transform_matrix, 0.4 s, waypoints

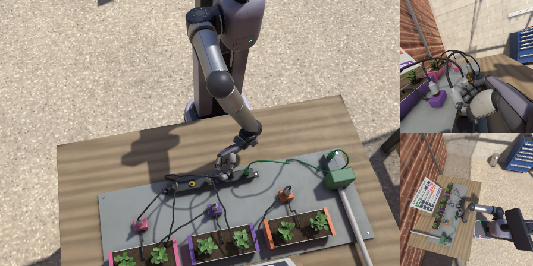R 534 -210 901, 83 -32 -46, -36 -93 1, 12, tips 13 29 104, 20 56 105, 5 52 106, -9 35 50. Base. Camera 987 -450 2263, -42 13 -90, 30 95 0
matrix: 0.437 -0.356 0.826 0.534 -0.154 -0.935 -0.321 -0.210 0.886 0.013 -0.463 0.901; gripper: 0.012; thumb: 0.013 0.029 0.104; index: 0.020 0.056 0.105; middle: 0.005 0.052 0.106; ring: -0.009 0.035 0.050
base: 0.000 0.000 0.000

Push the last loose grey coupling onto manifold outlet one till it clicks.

matrix: 0.614 -0.221 0.758 0.471 -0.061 -0.970 -0.234 -0.243 0.787 0.097 -0.609 0.918; gripper: 0.000; thumb: 0.014 0.041 0.099; index: 0.019 0.050 0.103; middle: 0.005 0.042 0.102; ring: -0.009 0.036 0.048
